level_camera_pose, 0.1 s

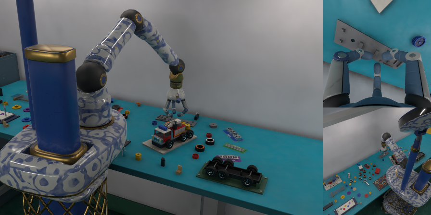R 82 726 1640, 0 100 0, -92 0 40, 24, tips 0 -20 133, 17 10 132, -17 10 132. Base. Camera 757, 1 39 92, 100 -2 0
R521681660500600500408500540024t500500500i500500500m500500500 B500500500

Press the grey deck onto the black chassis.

R521683660500600500409500540024
